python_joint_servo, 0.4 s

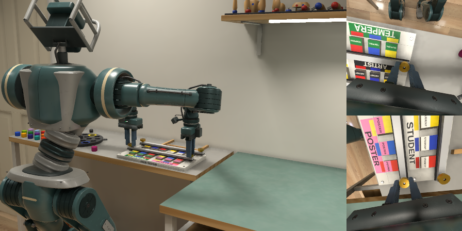R joints 85 84 -99 118 -97 78 126, 351 -383 53, 0 0 -100, 100 -1 0, 25. L joints 85 3 -98 90 85 -82 -104, 392 -71 53, 0 0 -100, 19 98 0, 25. Torso joints 360. Base. Camera -1063 -906 514, 90 38 -19, 39 -92 1
right.servo_j([1.484, 1.470, -1.734, 2.067, -1.696, 1.358, 2.196])
right.gripper.move(0.025)
left.servo_j([1.482, 0.051, -1.707, 1.564, 1.484, -1.429, -1.807])
left.gripper.move(0.025)
torso.move(0.360)
base.move(0.000, 0.000, 0.000)

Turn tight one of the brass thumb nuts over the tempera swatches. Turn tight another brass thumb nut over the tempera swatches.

right.servo_j([1.483, 1.468, -1.733, 2.069, -1.704, 1.363, 2.224])
right.gripper.move(0.040)
left.servo_j([1.482, 0.052, -1.708, 1.567, 1.483, -1.428, -1.835])
left.gripper.move(0.037)
